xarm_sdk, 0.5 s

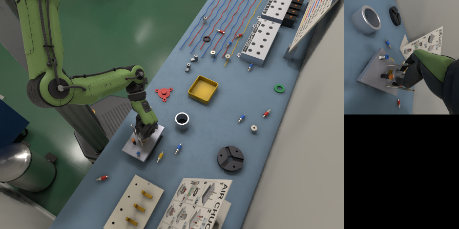R 98 -503 93, -57 -18 -80, 33 -94 -2, 8, tips 14 32 124, 16 64 125, 7 45 63, -10 43 56. Base. Camera 33 -909 933, 21 43 -88, 85 -53 -5
arm.set_servo_cartesian([98.2, -502.8, 93.4, -178.7, 36.5, 20.0])
arm.set_gripper_position(72)
arm.move_thumb(14.3, 31.5, 123.6)
arm.move_index(15.8, 64.1, 125.1)
arm.move_middle(6.6, 45.1, 62.9)
arm.move_ring(-10.1, 43.4, 55.6)
base.move(0.0, 0.0, 0.0)

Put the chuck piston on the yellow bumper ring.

arm.set_servo_cartesian([97.8, -502.1, 84.7, -178.7, 36.5, 20.0])
arm.set_gripper_position(0)
arm.move_thumb(15.2, 46.2, 118.8)
arm.move_index(17.4, 48.5, 119.9)
arm.move_middle(6.5, 45.2, 62.9)
arm.move_ring(-10.1, 43.5, 55.6)
